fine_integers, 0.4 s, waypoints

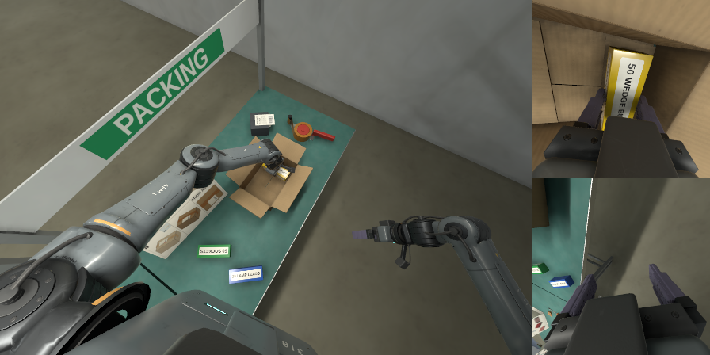R 392 -326 1004, -11 29 -95, 33 -89 -31, 94. L 593 114 851, 26 -5 -97, 95 -18 26, 57. Base. Head 22 69. Camera 212 21 1729, 33 14 -93, 38 -93 0
39246,-32640,100417,-27895,-4949,780,9400,59265,11371,85098,22573,18631,2476,5681,0,0,0,3846,12017

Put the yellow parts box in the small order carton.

39278,-32600,100396,-27888,-4948,773,9400,59291,11409,84180,22584,18644,2461,7281,2,-11,3,3826,12015
